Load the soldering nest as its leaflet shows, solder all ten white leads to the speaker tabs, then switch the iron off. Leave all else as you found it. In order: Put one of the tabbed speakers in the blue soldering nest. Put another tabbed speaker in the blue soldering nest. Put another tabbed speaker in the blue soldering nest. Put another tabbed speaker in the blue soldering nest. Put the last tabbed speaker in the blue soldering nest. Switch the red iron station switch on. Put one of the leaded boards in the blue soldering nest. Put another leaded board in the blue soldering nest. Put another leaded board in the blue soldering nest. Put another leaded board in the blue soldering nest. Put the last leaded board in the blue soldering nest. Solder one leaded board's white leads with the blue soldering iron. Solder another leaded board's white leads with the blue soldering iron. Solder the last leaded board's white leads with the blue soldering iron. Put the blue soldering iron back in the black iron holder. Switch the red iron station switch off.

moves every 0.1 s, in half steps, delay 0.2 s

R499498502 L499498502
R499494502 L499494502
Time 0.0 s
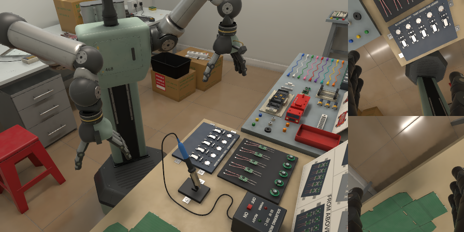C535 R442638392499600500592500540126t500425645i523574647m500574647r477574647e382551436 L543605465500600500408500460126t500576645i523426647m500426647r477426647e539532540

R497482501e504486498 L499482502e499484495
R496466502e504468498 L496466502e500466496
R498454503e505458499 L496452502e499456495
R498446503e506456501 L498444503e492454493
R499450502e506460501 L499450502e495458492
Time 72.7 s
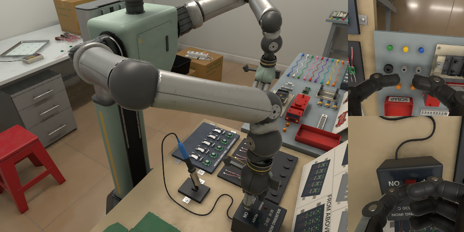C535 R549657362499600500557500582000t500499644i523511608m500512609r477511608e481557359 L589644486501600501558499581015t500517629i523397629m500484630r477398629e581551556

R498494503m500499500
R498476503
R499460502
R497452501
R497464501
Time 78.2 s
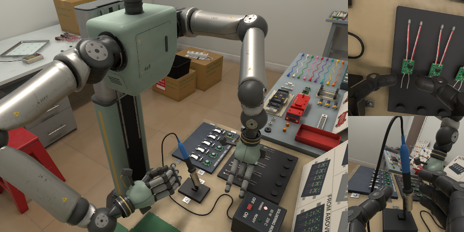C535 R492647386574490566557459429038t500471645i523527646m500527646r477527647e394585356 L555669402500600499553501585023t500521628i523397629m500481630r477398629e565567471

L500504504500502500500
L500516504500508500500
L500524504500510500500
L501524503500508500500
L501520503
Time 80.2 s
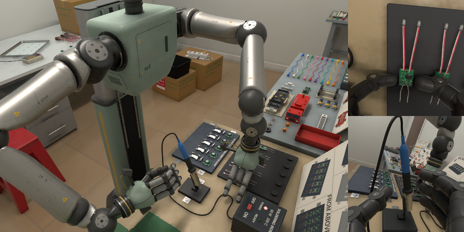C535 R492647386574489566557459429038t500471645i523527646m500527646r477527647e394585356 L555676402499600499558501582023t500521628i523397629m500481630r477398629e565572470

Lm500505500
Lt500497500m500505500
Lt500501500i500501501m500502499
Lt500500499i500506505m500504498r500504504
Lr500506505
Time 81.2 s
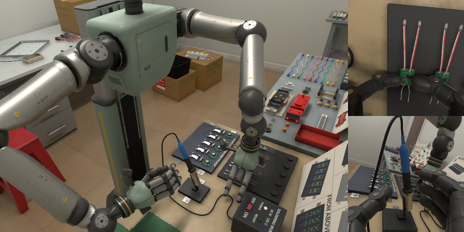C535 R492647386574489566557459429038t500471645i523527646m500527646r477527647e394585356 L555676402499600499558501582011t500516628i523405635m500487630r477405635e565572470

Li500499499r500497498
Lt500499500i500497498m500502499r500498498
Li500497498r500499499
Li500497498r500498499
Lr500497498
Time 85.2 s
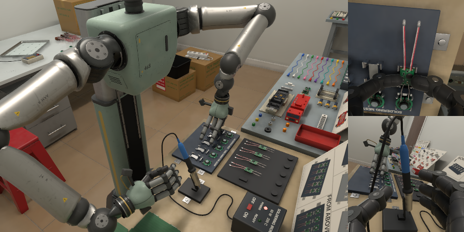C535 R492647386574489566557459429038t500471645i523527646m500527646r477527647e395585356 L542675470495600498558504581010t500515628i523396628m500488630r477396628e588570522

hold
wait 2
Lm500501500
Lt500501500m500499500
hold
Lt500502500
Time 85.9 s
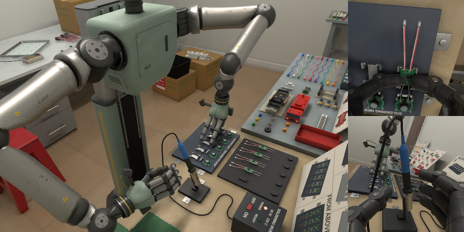C535 R492647386574489566557459429038t500471645i523527646m500527646r477527647e395585356 L542675470495600498558504581010t500515628i523396628m500488630r477396628e588570522

Lm500498500
Lt500503500m500497500
Lt500506500m500492500
Li500501500r500501501
Li500501501
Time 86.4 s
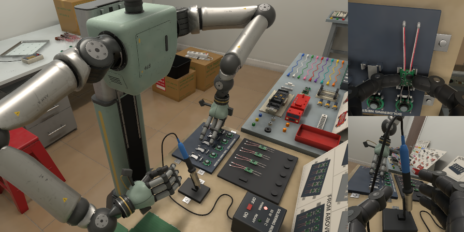C535 R492647386574489566557459429038t500471645i523527646m500527646r477527647e395585356 L542676470495600498558504581017t500519628i523396628m500484630r477396628e588570522

Lm500498501
hold
Lt500501501
hold
hold
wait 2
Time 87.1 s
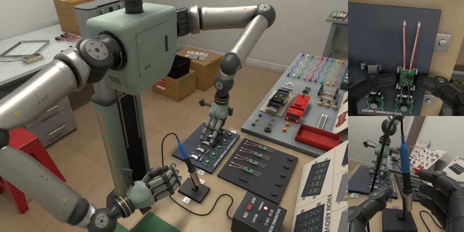C535 R492647386574489566557459429038t500471645i523527646m500527646r477527647e395585356 L542676470495600498558504581027t500523629i523397629m500479631r477397629e588570522

L501486503
L499470502
L502454492e497462501
L509448477e495456492
L518460450e492468470
L528480421501502498500
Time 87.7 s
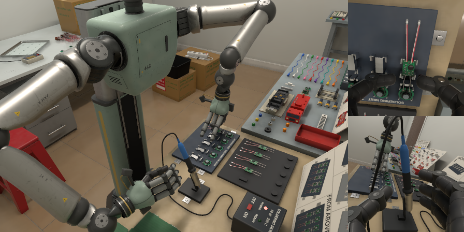C535 R492647386574489566557459429038t500471645i523527646m500527646r477527647e394585356 L543667468496600498558504581027t500523629i523397629m500479631r477397629e587563522

L533494406
L534498404499500497500
L533500406
L533500406e476502427
L533502406499502497500e473498428
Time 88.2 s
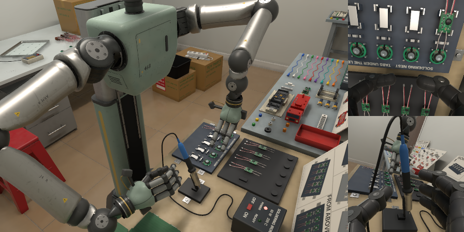C535 R492647386574489566557459429038t500471645i523527646m500527646r477527647e395585356 L551665443497600499559503581027t500523629i523397629m500479631r477397629e584562505

L536504405
L534506408
L531506416
L525512435
L514518462499500497500
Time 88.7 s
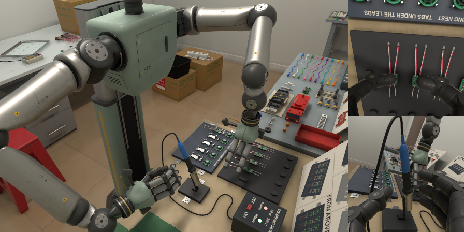C535 R492647386574489566557459429038t500471645i523527646m500527646r477527647e394585356 L560666418498600499559502580027t500523629i523397629m500479631r477397629e575563485

L506514482
L502504497
hold
hold
L499512502498498499500t500498500m500501500
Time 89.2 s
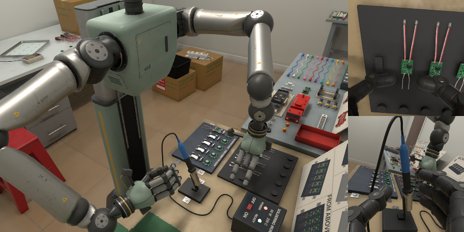C535 R492647386574489566557459429038t500471645i523527646m500527646r477527647e394585356 L562669412499600499560501580027t500523629i523397629m500479631r477397629e572566480

L496522502t500498499m500503499r500501501
L498524503498498499500t500496498i500502502m500507497r500503503
L499520502t500499499i500501500m500502499r500501500
L499518502t500500501i500500499m500499501
L498514503r500498498
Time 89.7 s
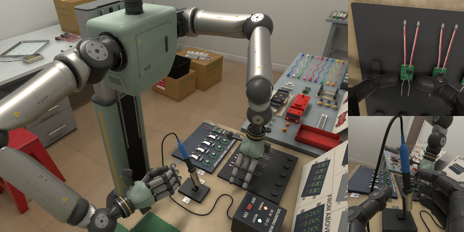C535 R492647386574489566557459429038t500471645i523527646m500527646r477527647e394585356 L562674412500600498558502581020t500521628i523398630m500483629r477399630e572569480

L501508503i500498498r500498498
Li500498498
hold
hold
Lt500496500i500495496m500504500r500496496
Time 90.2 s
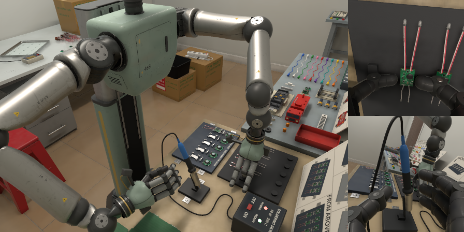C535 R492647386574489566557459429038t500471645i523527646m500527646r477527647e394585356 L562676412500600498558502581022t500521629i523402634m500481631r477402633e572571479

Lt500495500m500505500
Lt500495500m500505500
Lt500496500i500497497m500505500
L498498503t500501500m500501500
Lt500500499i500500499m500504498r500497497
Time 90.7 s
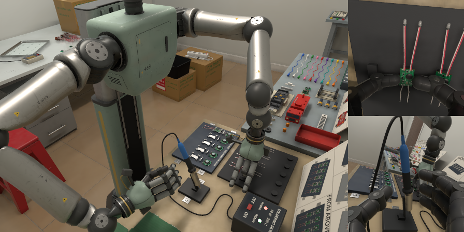C535 R492647386574489566557459429038t500471645i523527646m500527646r477527647e394585356 L562676412500600498558502581014t500517629i523399631m500485631r477402633e572571479

Lt500499498i500502502m500504497r500500499
Lt500497498i500503502m500505497r500501501
Li500503502m500503499r500501501
Li500503502r500501500
Li500506504r500501501
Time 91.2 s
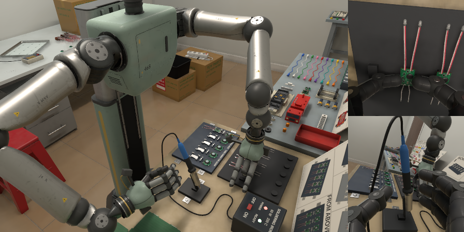C535 R492647386574489566557459429038t500471645i523527646m500527646r477527647e394585356 L562676412500600498558502581012t500517628i523404635m500487630r477405636e572571479

Lt500499500i500497498r500499499
Li500497498
Lr500499499
Li500499499r500499499
Li500499499r500499499
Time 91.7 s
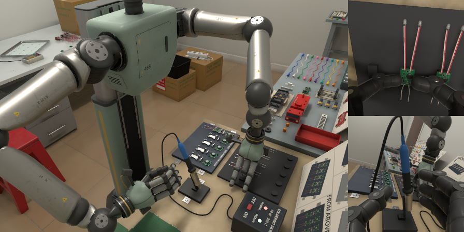C535 R492647386574489566557459429038t500471645i523527646m500527646r477527647e394585356 L562676412500600498558502581011t500516628i523403634m500487630r477407637e572571479

hold
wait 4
L499482502i500494495r500494495
L497466505e499472502
L490454520e509466517
L478454541r500494495e518472532
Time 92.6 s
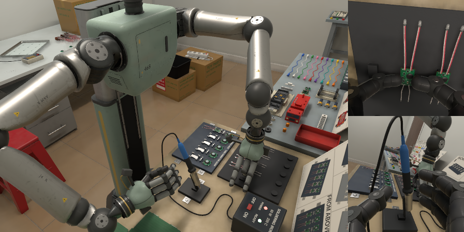C535 R492647386574489566557459429038t500471645i523527646m500527646r477527647e394585356 L562674412500600498558502581011t500516628i523399631m500488630r477409639e572568480

L463470566499500502500e527478549
L449486589r500494495
L447498596499500502500
L447498596
L443500599
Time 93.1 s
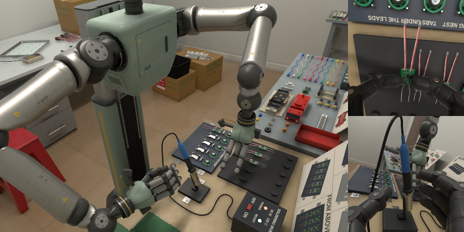C535 R492647386574489566557459429038t500471645i523527646m500527646r477527647e394585356 L553667428499600497558503581011t500516628i523397629m500488630r477408638e580563494

L444502597e519500546
L446504594499500502500e513500540
L450506587
L463514566
L479520539
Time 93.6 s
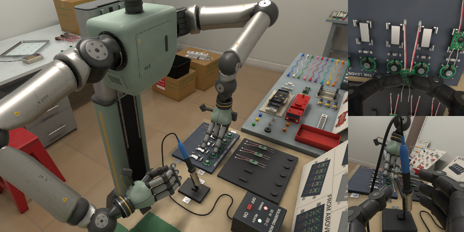C535 R492647386574489566557459429038t500471645i523527646m500527646r477527647e394585356 L539667453499600496558504581011t500516628i523397629m500488630r477407637e584564506

L491516518
hold
hold
L499498502
L499500502
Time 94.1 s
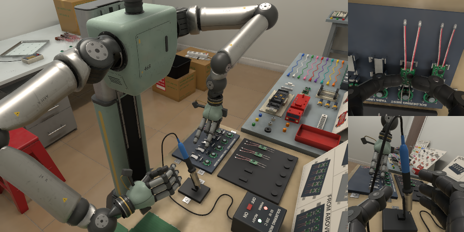C535 R492647386574489566557459429038t500471645i523527646m500527646r477527647e394585356 L535670460498600496558504581011t500516628i523397629m500488630r477407637e585566508

L501508503499500502500
L501518503496500502500
L502518504
L501514503
L499512502
L498510503
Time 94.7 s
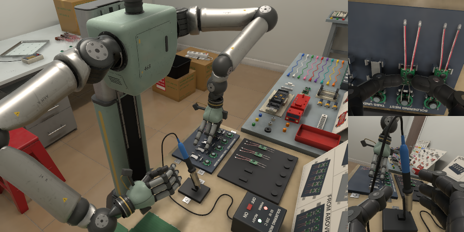C535 R492647386574490566557459429038t500471645i523527646m500527646r477527647e394585356 L535674460497600495558506581011t500516628i523397629m500488630r477407637e586570509

hold
L501502503r500494495
L499502502r500494495
Lr500494495
Lr500496497
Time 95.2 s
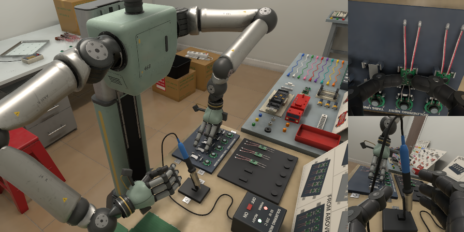C535 R492647386574489566557459429038t500471645i523527646m500527646r477527647e394585356 L535676460497600494558507581011t500516628i523397629m500488630r477404635e586571509

Lt500499500m500501500r500499500
Lt500501500m500499500r500502501
hold
Lt500502500m500498500
Lt500502500m500498500
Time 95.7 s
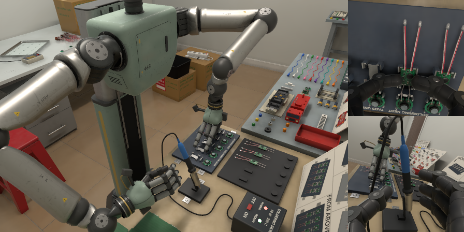C535 R492647386574489566557459429038t500471645i523527646m500527646r477527647e394585356 L535676460497600494558506581012t500517628i523397629m500487630r477405635e586571509

Lt500504500m500496500
Lt500507500m500493500r500495496
Lt500505501r500496497
Li500501500m500495501r500488490
Lr500493493
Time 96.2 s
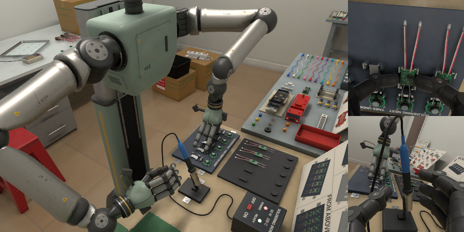C535 R492647386574489566557459429038t500471645i523527646m500527646r477527647e394585356 L535676460497600494559507581024t500522628i523397629m500481630r477404635e586571509

hold
hold
Lt500501501i500500501r500496496
Lr500496496
Li500500501
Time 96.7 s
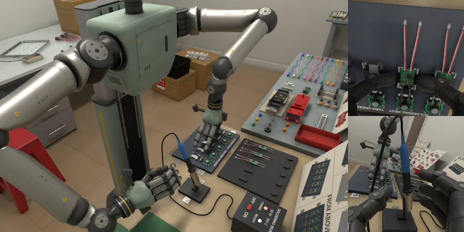C535 R492647386574489566557459429038t500471645i523527646m500527646r477527647e394585356 L535676460497600495558506581027t500523628i523397629m500479631r477401632e586571509

L501498503
L501484503t500501501
L502468501i500499499
L507452492e499460506
L520446479
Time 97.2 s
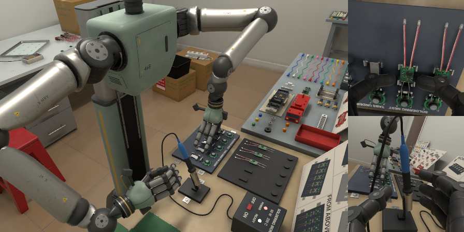C535 R492647386574489566557459429038t500471645i523527646m500527646r477527647e394585356 L535672460497600495558506581027t500524629i523399631m500479631r477401632e586568510

L539462454t500499500i500498498
L558484434503500499500
L568496424
R501498503 L572500422503500499500e487494460
L568504424
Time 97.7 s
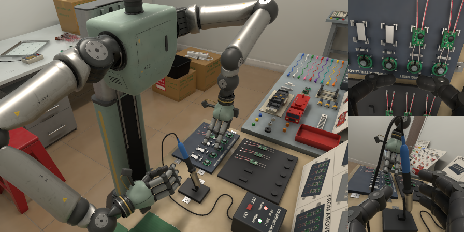C535 R492647386574489566557459429038t500471645i523527646m500527646r477527647e395585356 L547665446498600496558505581027t500523629i523399631m500479631r477401632e584562507

L567504423501502498500
L566506428
L561508434501500498500
L545514452
L526520471499500497500
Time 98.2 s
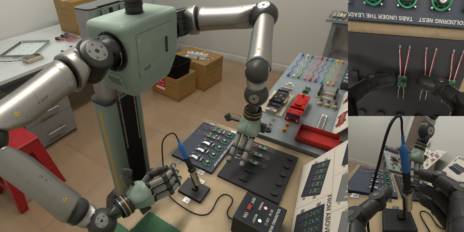C535 R492647386574489566557459429038t500471645i523527646m500527646r477527647e394585356 L565666426498600498559503581027t500523629i523399631m500479631r477401632e580563494

L512514488
hold
hold
hold
L500510504t500498500i500498498m500502500r500497497e497502493
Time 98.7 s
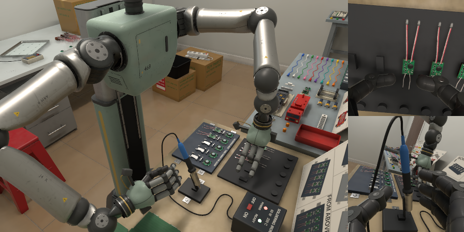C535 R492647386574489566557459429038t500471645i523527646m500527646r477527647e394585356 L569669421499600498559502581027t500523629i523399631m500479631r477401632e578566490

L499522506501500498500t500498499i500499499m500504499r500497498
L499526506t500499500i500498498m500501500r500497497
L500522504t500498498i500498498m500504498
L501516503t500499500i500497497m500499500r500498498
L499514502i500496497
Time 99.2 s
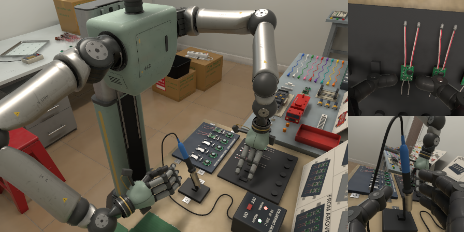C535 R492647386574489566557459429038t500471645i523527646m500527646r477527647e394585356 L569674422499600499559501581023t500521629i523400632m500481630r477399630e578568489

L499508502m500499501
Li500498498
hold
hold
hold
